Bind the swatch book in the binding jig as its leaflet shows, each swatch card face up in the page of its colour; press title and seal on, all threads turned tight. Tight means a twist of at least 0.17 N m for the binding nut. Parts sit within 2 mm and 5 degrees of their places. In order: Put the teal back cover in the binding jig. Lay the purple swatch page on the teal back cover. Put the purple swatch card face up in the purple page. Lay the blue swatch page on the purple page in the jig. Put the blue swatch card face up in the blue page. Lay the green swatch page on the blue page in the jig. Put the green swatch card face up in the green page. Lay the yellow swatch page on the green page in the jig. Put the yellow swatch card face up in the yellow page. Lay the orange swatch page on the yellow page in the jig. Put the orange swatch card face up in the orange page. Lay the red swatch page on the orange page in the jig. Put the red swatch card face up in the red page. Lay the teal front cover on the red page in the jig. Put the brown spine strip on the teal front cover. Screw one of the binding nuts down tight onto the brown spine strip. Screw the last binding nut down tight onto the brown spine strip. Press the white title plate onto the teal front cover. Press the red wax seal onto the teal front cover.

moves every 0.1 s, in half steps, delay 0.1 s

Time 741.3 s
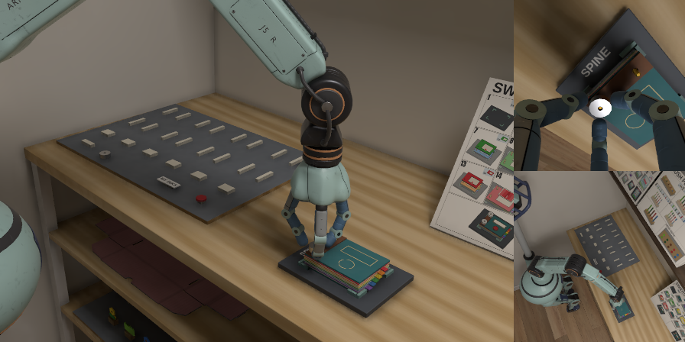C526 R527631448500600500591500458030t500477646i520511646m480512647e463510453

R500500500498384499500
R500500500500384500500
R500500500499386502500
R500500500498382501500
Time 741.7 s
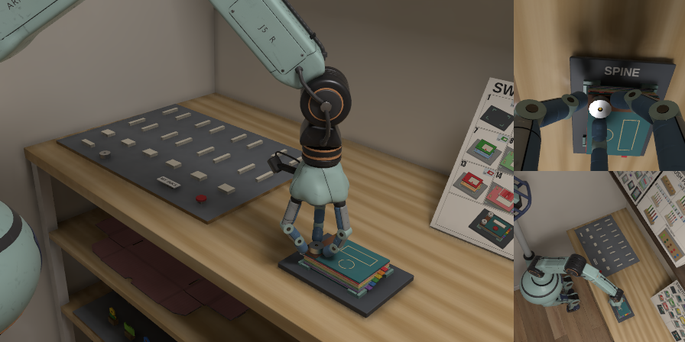C526 R527631448500600500590500543030t500477646i520511646m480512647e463510453

R500500500498384501500
R500500500499384502500
R500500500499384502500
R500500500498384499500
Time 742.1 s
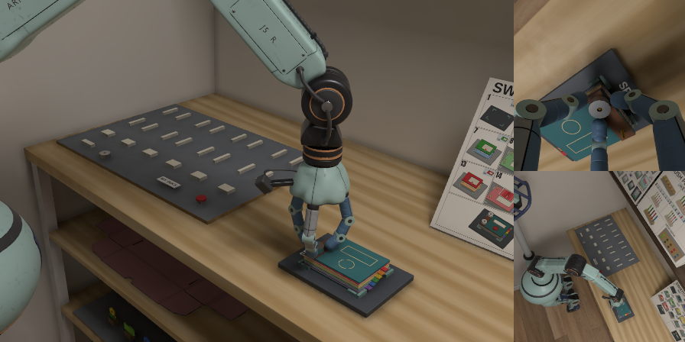C526 R527631448500600500523500597030t500477646i520511646m480512647e463510453

R500502500498384499500
R500504500499384502500
R500502500499384502500
R500500500500388500500
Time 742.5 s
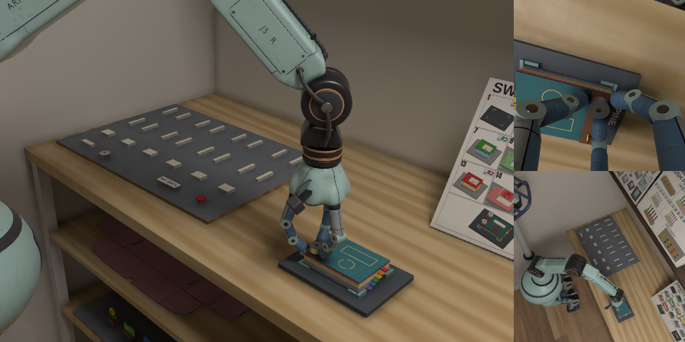C526 R527631448500600500439500580030t500477646i520511646m480512647e463510453

R500500500498424499500
R500500500498470499500
R500500500500494500500
hold
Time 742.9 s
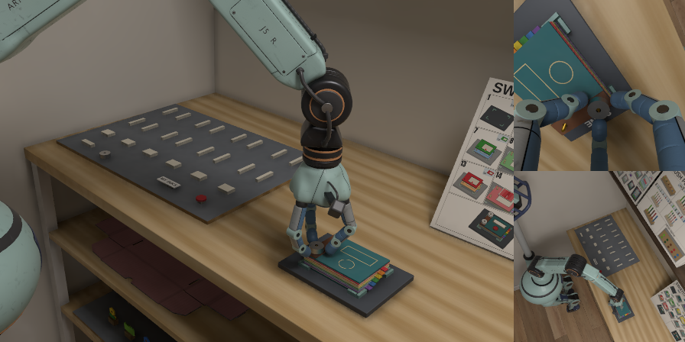C526 R527631448500600499406500535030t500477646i520511646m480512647e463510453

hold
Rt500503500i497498500m504498499
Rt500504500i496498500m505497499
Rt500504500i496498500
Rt500504500i496498500m504498500
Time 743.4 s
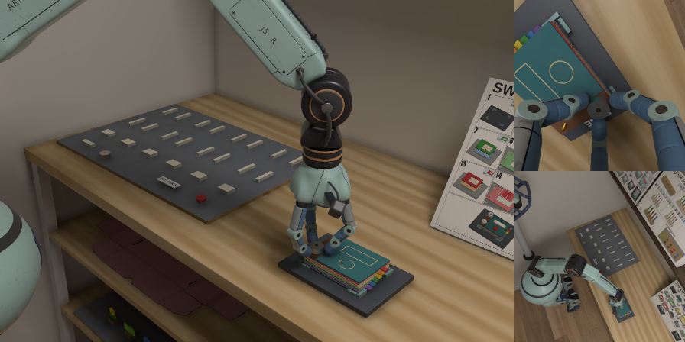C526 R527631448500600499406500535025t500479646i518510647m482510647e463510453

Rt500499500i496498500m499500500
Rt500499500i496497500
Rt500506497i493496496m508495496
Rt500514494i485491490m517490491
R500500500500502500500
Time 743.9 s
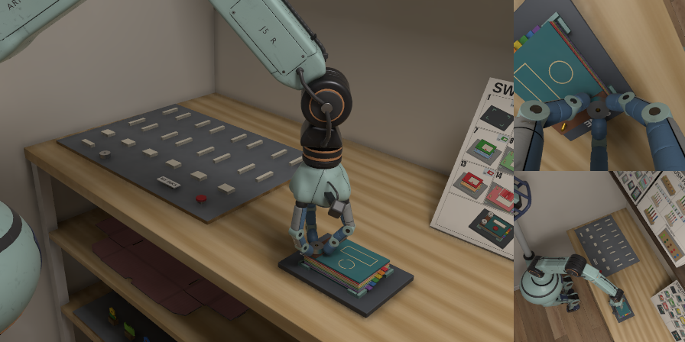C526 R527631448500600499406500535020t500481646i514508647m483509646e463510453

R502500501500522500500t500514494i483490490m518490490
R504502499500546500500
R504502499500560500500
R505502497501564498500t500514493i481489488m518488489
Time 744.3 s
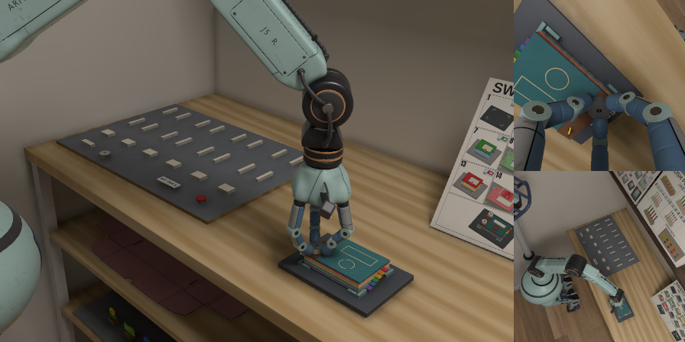C526 R528631448500600499417500555019t500483646i514508646m485510646e463510453

R505502497501562498500t500515492i479488486m520487487
R504502499501562498500t500517491i476486484m523485485
R504502499500564500500i475485483m524485484
R502502499500564500500i475486483
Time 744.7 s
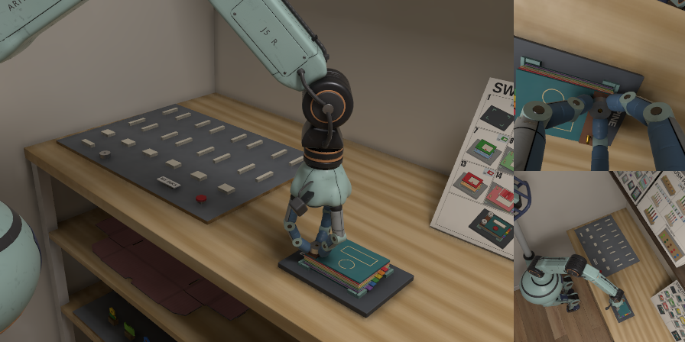C526 R528632448500600499452501588018t500484645i515509646m485509646e463511453

R502502499501562498500i476486484
R502502499501564498500
R503502497501564498500
R502502499501562498500
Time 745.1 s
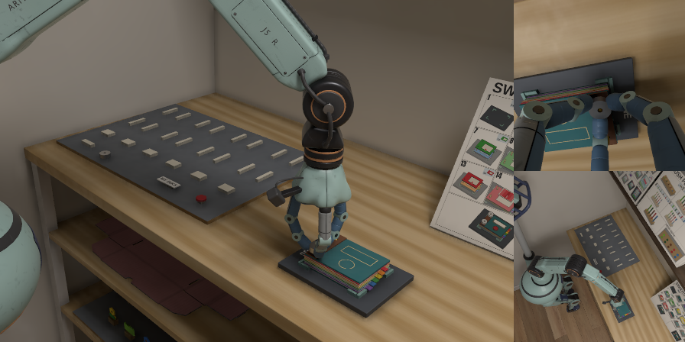C526 R528632448500600499498501600018t500484645i515508646m486509646e463511453

R502502499502564501500
R502502499502564501500i474488484m522486485
R502502499501564498500
R502502499501562498500
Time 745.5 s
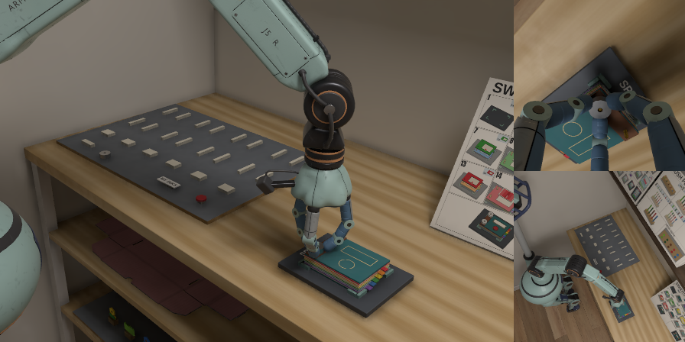C526 R528632448500600500544500590018t500483645i515508646m486509645e464511453

R502502499500562500500
R504502499500564500500
R504502499501562498500t501517491m523488485
R502502499501562498500
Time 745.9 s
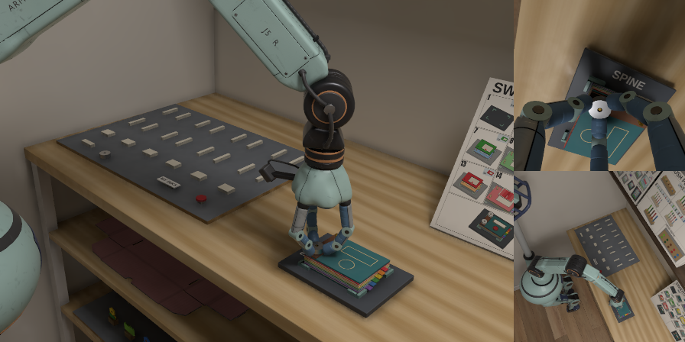C526 R528632448499600500580501560018t500483645i515508646m486508645e464511453

R502502499501564498500
R504502499500564500500
R504500499500562500500
R504502499501562498500
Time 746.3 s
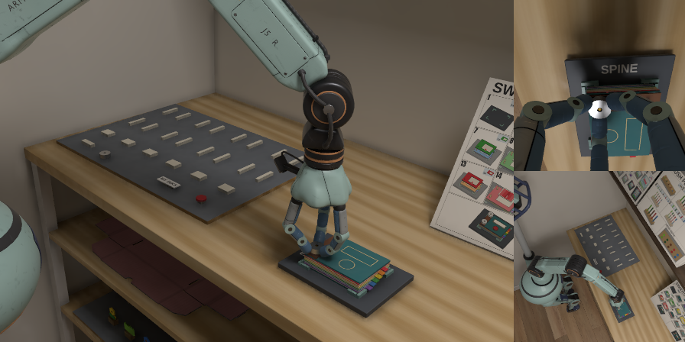C526 R528632448499600500599501516018t500483645i515508646m486508645e464511453

R502502499501564498500t501518491i473488483m523489486
R502500499501564498500
R504502499500562500500
R504502499500562500500
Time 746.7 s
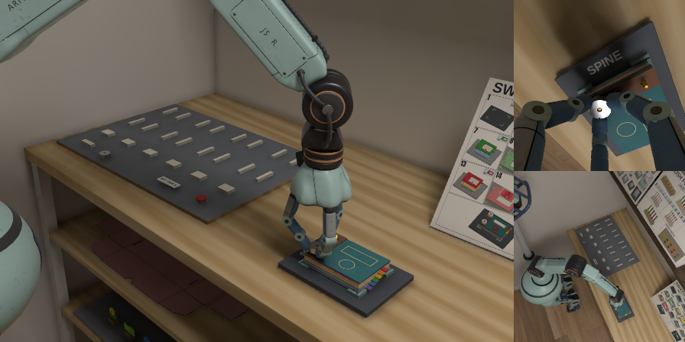C526 R528632448500600500595500469018t500483646i515508646m486508646e463511452

R504502499501564498500t501518491i473489483
R504502499499564498500t501518491
R504502499500564500500t501518490i473489482
R504502499500562500500t501518490
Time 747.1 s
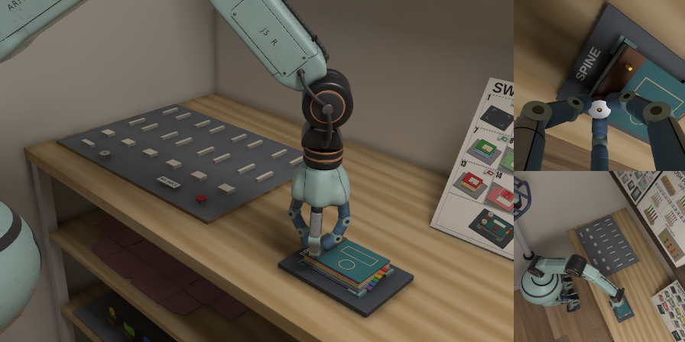C526 R528632448500600499570500429018t500483646i515508646m486508646e463511453

R504502499501562498500t501518490i473489483
R504500499501562498500t501518490i474490484
R505500497501550498500t502518491
R505502497500532500500t502518491
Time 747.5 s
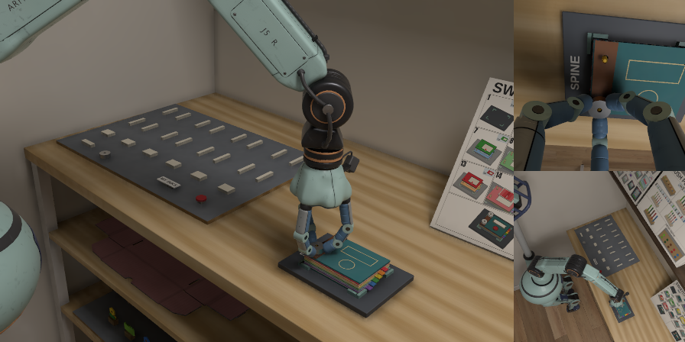C526 R528632448500600500531500405018t500483645i515508646m486509646e463511453

R500500500500492500500t502518491i473489483
Rt502518491i474490484
Rt502517491
Rt502517491
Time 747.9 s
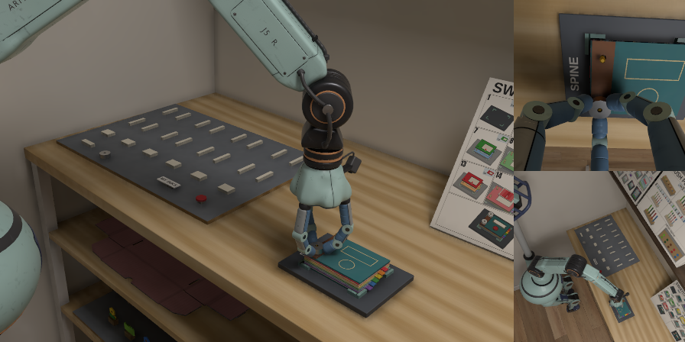C526 R527632449500600500531500405018t500483645i515509646m486509646e463511453

Rt502517491
R502502499500504500500t502513494i478492488m519491489
R505502497500514500500t502512494i480493489m517492490
R505502497500524500500t502514493i476490485m520491488
R507502496500528500500t502517491i473489482m522489486
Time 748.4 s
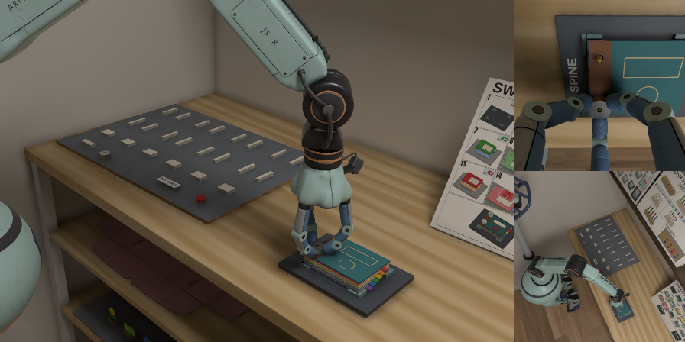C526 R528632448499600500525500403018t500483646i515508646m486509646e463511453

R510502494500530500500t502518490i471489481m523488485
R507502496500530500500t502518491i472491483m523487485
R503500497500530500500t502518491i475493485m525486484
R501500496501530498500t502517491i476494485m525485483
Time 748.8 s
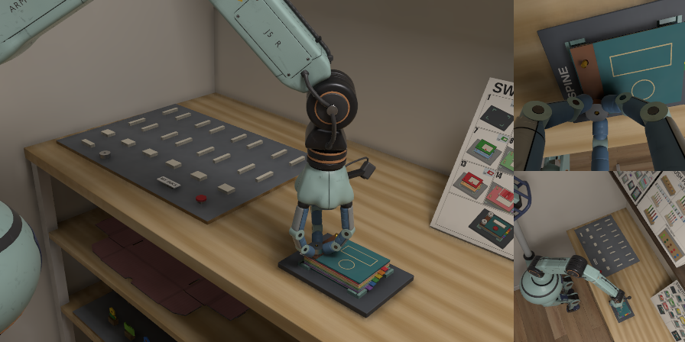C526 R529632448499600500503500400017t500483646i512504644m484511646e464512452

R501502496501528498500t502517491i476495486m525484483
R502502499500528500500t502517491i475497486m524483483
R502500499500528500500t502517491i475498486m523482484
Rt502517491i475499487m523481484
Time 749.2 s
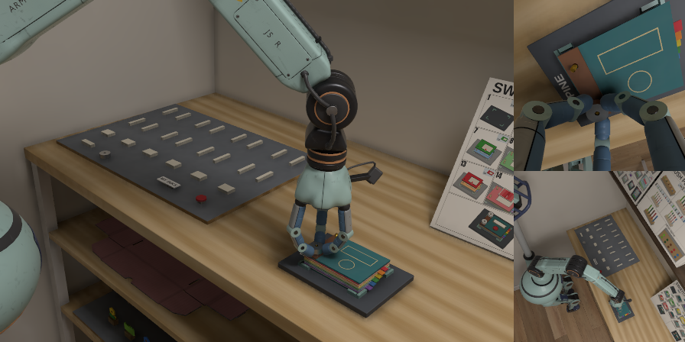C526 R529632448499600500482500402016t500483645i512503644m486513646e464512452

R501500498499506498500t502517491i475500487m522479484
Rt502518491i475501487m522479483
Rt502518491m522478483
R503500497500504500500t502518491i474502487
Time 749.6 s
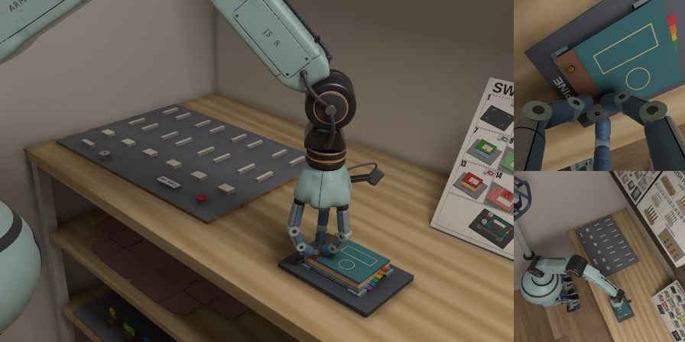C526 R528632448500600500477500403016t500484645i512503644m486513646e464511452

R503500497500512500500t502517491i474502487m522478483
R502500499500522500500t502518490i475503487m522478483
R502502499500526500500t502518490
R502502499501528498500t502517490m523478482
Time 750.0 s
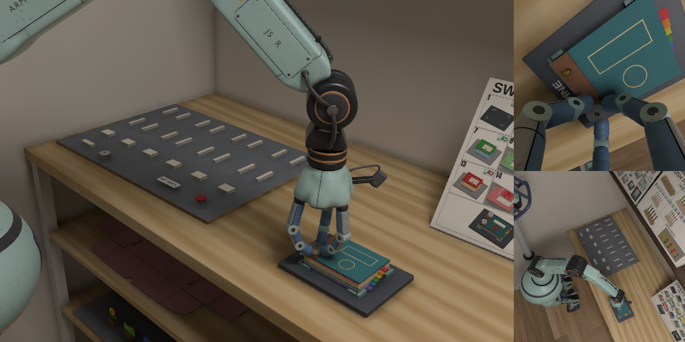C526 R529632448499600500467499406016t500484645i511505645m484512646e464512452

R502500499501528498500t502517491i476502488m523477482
R502502501500528500500t502517491
R502502501500528500500t502517491
R502502501501524498500t502516491
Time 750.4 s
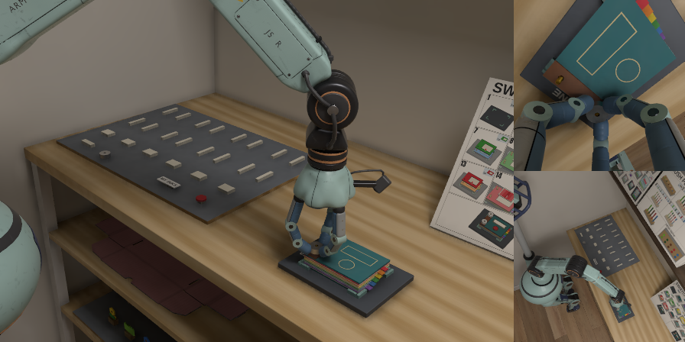C526 R529632448499600500448499414017t500485645i510507645m483512646e464512452

R502502501501514498500t502516491
Rt502516491m524476481
Rt502516491
R502502501500502500500t502516491
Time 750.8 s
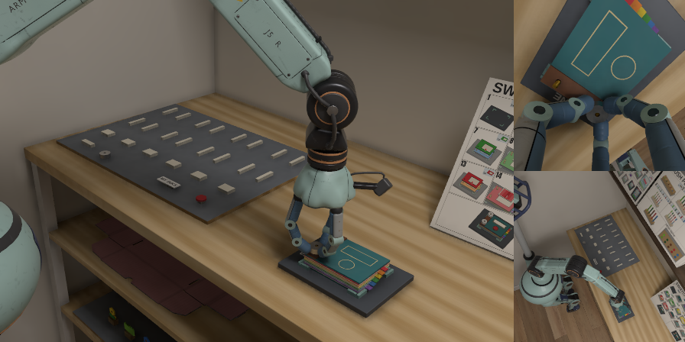C526 R529632448499600500441499419017t500485645i510507645m483512646e464512452

Rt502516491
Rt502516491m524476481
Rt501511494i484499492m519483488
Rt500503498i495500498m506494497
Rt500499500i501501500m499501500
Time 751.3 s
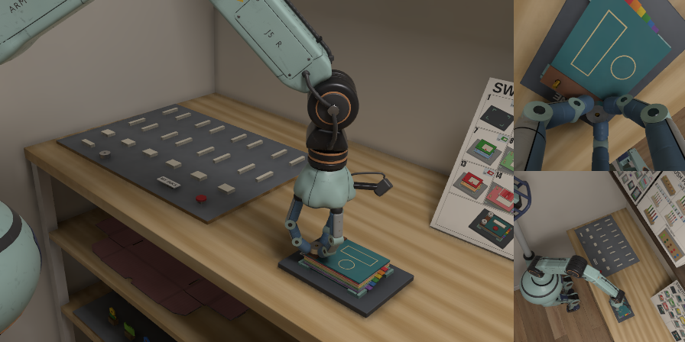C526 R529632448499600500441499419017t500484645i510507645m483512646e464512452

Rt500497500i503502500m497502500
hold
Rt500498500
R500500500500492500500
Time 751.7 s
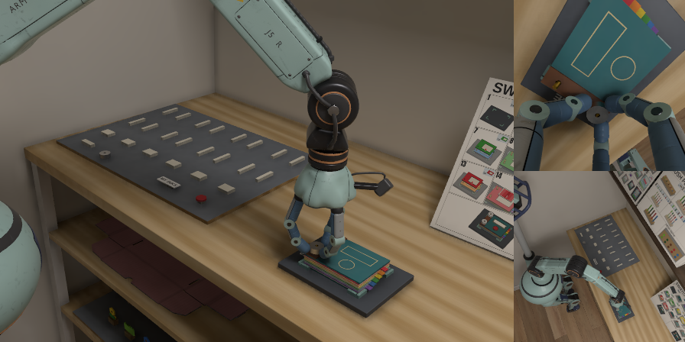C526 R529632448499600500441499419023t500481645i513509645m480514646e464512452

R498498501500456500500
R496498501500420500500
R494496500500406500500i503502500m500499500
R494496500500404500500t500499501i504502501m501498500
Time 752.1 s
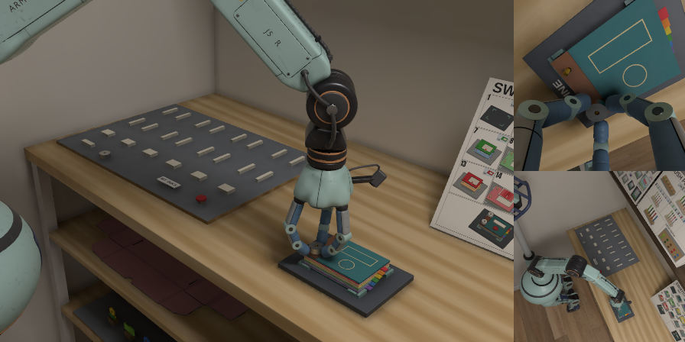C526 R528631448499600500478500402024t500481645i513509645m480514646e464511452

R496496501500406500500
R498498499500404500500t500499500
R500502500500404500500
R500504500500404500500
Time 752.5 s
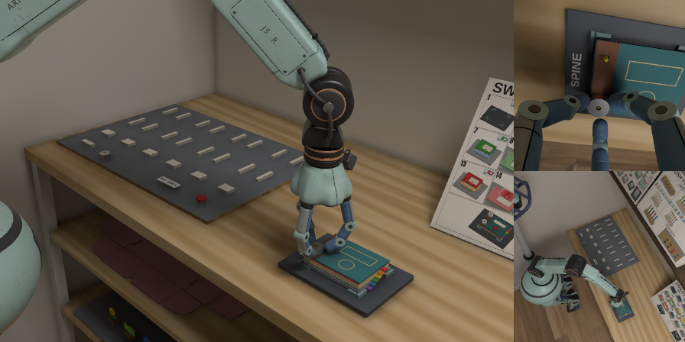C526 R528631448500600500549500413027t500479646i517511646m481512646e463510452

R500502500500404500500
R500500500500414500500i501500500
R500500500500450500500t500499501i502501501
R500500500500484500500
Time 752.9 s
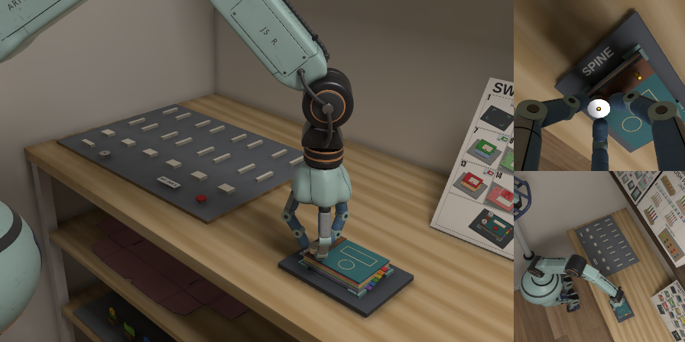C526 R528631448500600500592500460027t500479646i517511646m481512646e463510452

Rm500499500
Ri501500500
Rt500505500i496497500m503497500
hold
Rt500505500m504498500
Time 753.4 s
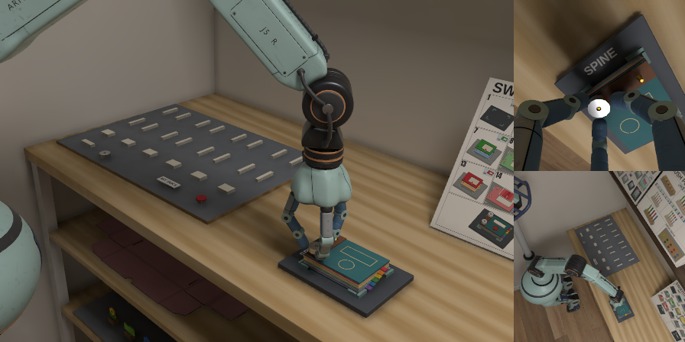C526 R528631448500600500593500463026t500480647i518510647m482511646e463510452

Rt500499500m504498500
Ri500500499m504498500
Rm502499500
Rt500511496i489493495m509495495
Rt500518493i481489490m517490490
R502502501500502500500t500513495i486492493m512493493
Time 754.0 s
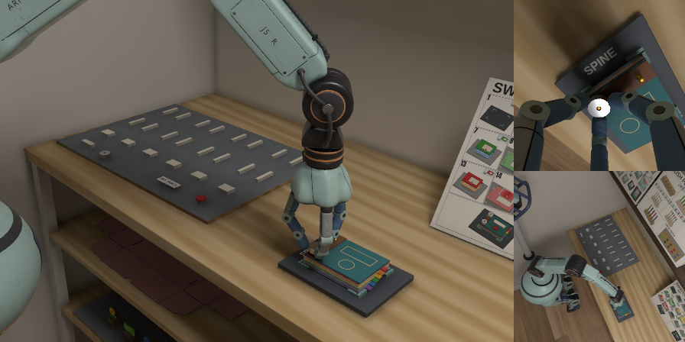C526 R528631448500600500593500463021t500480647i516509646m485509647e463510452

R502502499500512500500t500513494i484491492m514492492
R504502499500524500500t500515493i482490490m516491490
R505504497500528500500t500517491i479489487m519489488
R505504497500530500500t500519490i477489486m520487486
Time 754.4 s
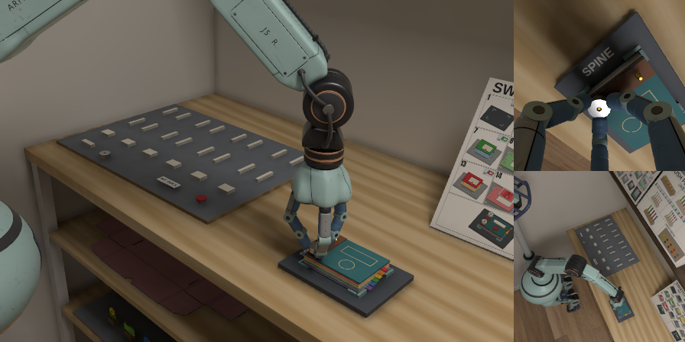C526 R528631448499600500589501455019t500482647i515508646m486509646e463511452

R505504497500530500500t500521489i474489484m522486485
R503502497500528500500t500522488i473490484m523485484
R503502497498530499500i473492484m522484484
R503502497498530499500i472494484
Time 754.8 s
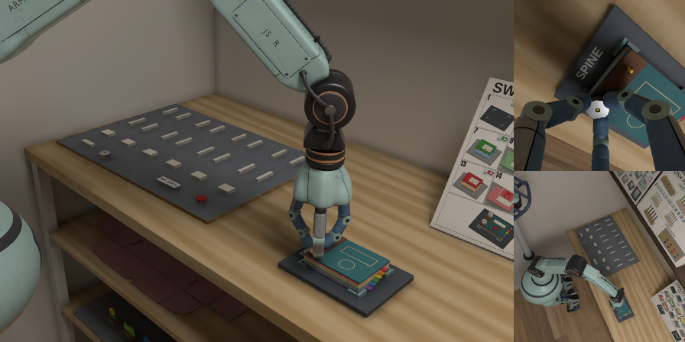C526 R528632448499600500577501437017t500482647i516504645m488510645e464511452

R503502497500530500500
R503502497501528498500i471496484m520481484
R503502497501516498500
Rt500523488m518479485
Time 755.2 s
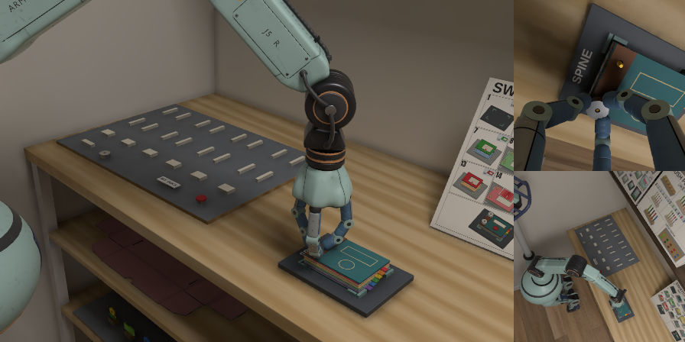C526 R528632448499600500562500421017t500482647i515505645m489511645e464511452

Ri477488485m516479486
hold
R502502499500504500500i479486485m517479485
R502502499500514500500
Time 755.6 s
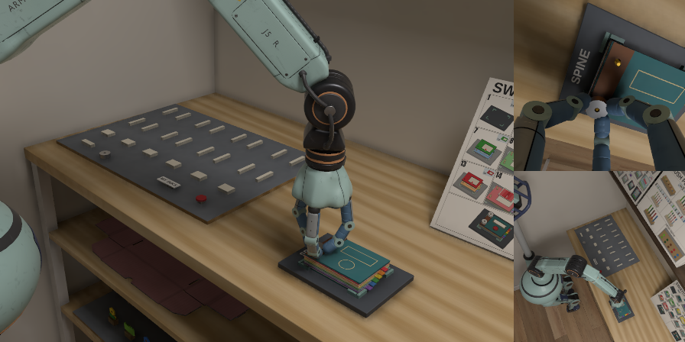C526 R528632448499600500560501420016t500481647i510510645m489510645e464511452

R502502499498524499500
R502502501498528499500t500524487i479486486m516479486
R502502501500526500500
R502502499501528498500
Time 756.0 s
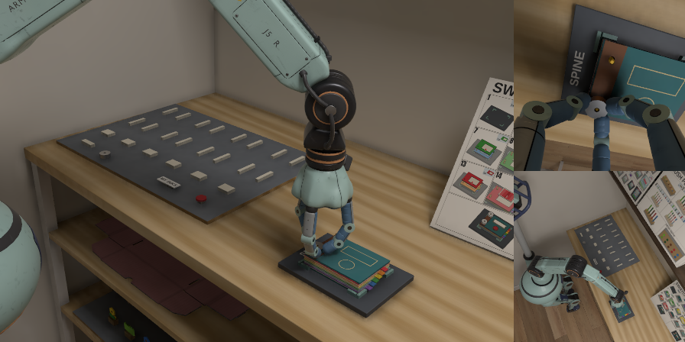C526 R528632448499600500549500413016t500481647i511510645m489510645e464511452

R502502501501526498500
R502502501500516500500i480486486m515478486
hold
hold
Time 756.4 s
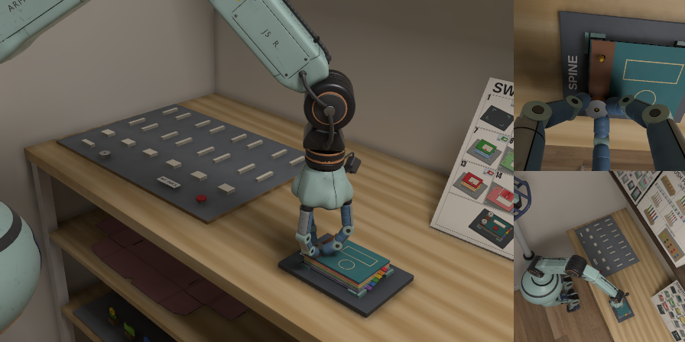C526 R528632448499600500535501406016t500481647i511509645m489510645e464511452

R500500500500500500500
Rt500525486i481486486
hold
hold
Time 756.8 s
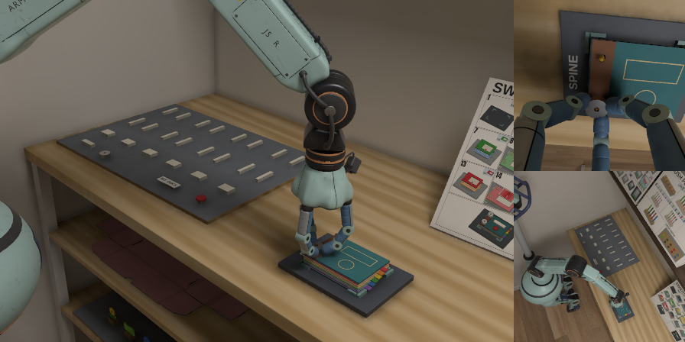C526 R528632448499600501535501406016t500481647i511509645m489509645e464511452

Rt500520490i485488490m514483489
Rt500508497i494495497m505493497
Rt500499500i501500500m499500500
Rt500497500i502502500m497501500
R502502501t500496500i504503500m495502500
Rt500495499i508504500m492503500
Ri508502501m491502501
